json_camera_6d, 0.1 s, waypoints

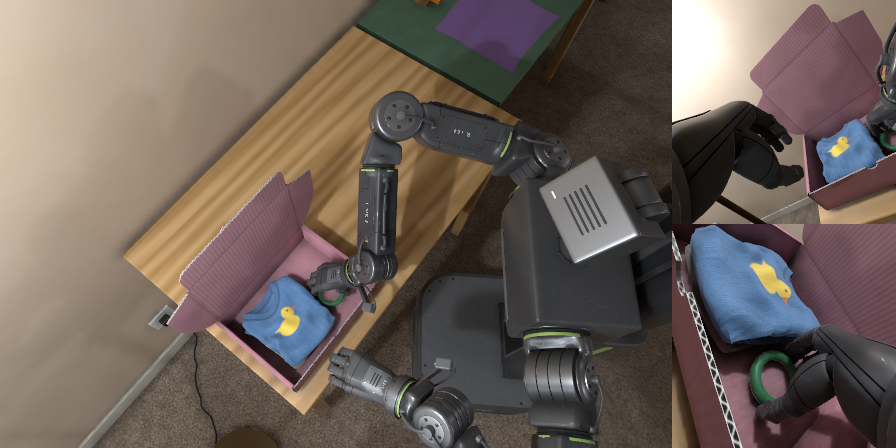R -11 159 1128, 4 40 92, -100 -6 7, 62, tips 14 3 105, 17 78 106, 3 77 105, -11 73 103, -24 75 91. L 26 246 846, -33 17 93, 80 57 18, 27, tips 13 -20 105, 18 -59 105, 3 -59 105, -11 -60 102, -23 -60 92. Base. Camera 1116, -4 -40 -92
{"right": {"position": [-0.011, 0.159, 1.128], "rotation": [-0.081, 0.916, -0.392, -0.996, -0.057, 0.072], "gripper": 0.062, "thumb": [0.014, 0.003, 0.105], "index": [0.017, 0.078, 0.106], "middle": [0.003, 0.077, 0.105], "ring": [-0.011, 0.073, 0.103], "little": [-0.024, 0.075, 0.091]}, "left": {"position": [0.026, 0.246, 0.846], "rotation": [0.494, -0.805, 0.329, 0.803, 0.567, 0.182], "gripper": 0.027, "thumb": [0.013, -0.020, 0.105], "index": [0.018, -0.059, 0.105], "middle": [0.003, -0.059, 0.105], "ring": [-0.011, -0.060, 0.102], "little": [-0.023, -0.060, 0.092]}, "base": [0.000, 0.000, 0.000]}

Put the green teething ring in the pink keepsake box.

{"right": {"position": [-0.010, 0.160, 1.129], "rotation": [-0.081, 0.916, -0.394, -0.996, -0.058, 0.070], "gripper": 0.047, "thumb": [0.014, 0.018, 0.105], "index": [0.018, 0.070, 0.107], "middle": [0.003, 0.072, 0.105], "ring": [-0.011, 0.073, 0.103], "little": [-0.024, 0.075, 0.091]}, "left": {"position": [0.025, 0.246, 0.846], "rotation": [0.494, -0.805, 0.329, 0.806, 0.566, 0.175], "gripper": 0.026, "thumb": [0.012, -0.020, 0.105], "index": [0.018, -0.059, 0.106], "middle": [0.003, -0.059, 0.105], "ring": [-0.011, -0.059, 0.102], "little": [-0.023, -0.060, 0.092]}, "base": [0.000, -0.001, 0.001]}
